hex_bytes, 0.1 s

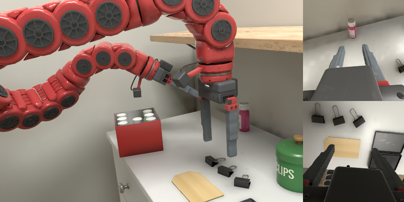R 115 265 571, 0 100 0, 36 0 -93, 80. L 104 224 857, 81 57 11, 14 -1 -99, 37. Camera 376, -3 27 96, 99 11 0

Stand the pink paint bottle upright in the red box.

80080080080080080000085D81B90585F8057D6898
